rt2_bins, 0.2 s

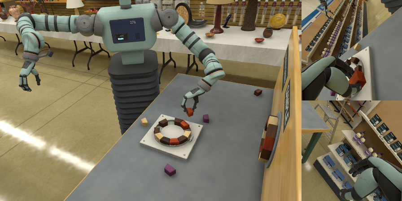R 429 -426 243, 0 0 -100, 92 -39 0, 41, tips 12 12 104, 17 66 105, 4 67 105. L 486 282 83, 22 -8 -97, -15 98 -12, 20, tips 13 -24 104, 17 -56 105, 4 -57 105. Base. Camera 1260 124 676, -83 -2 -56, 2 100 -8

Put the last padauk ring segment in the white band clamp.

0 128 128 128 128 128 128 124 128 128 128 128 128 128 128 128 128 139 85 128 129 128 81 238 128 128 128 128 128 128 128 128 128 128 128 128
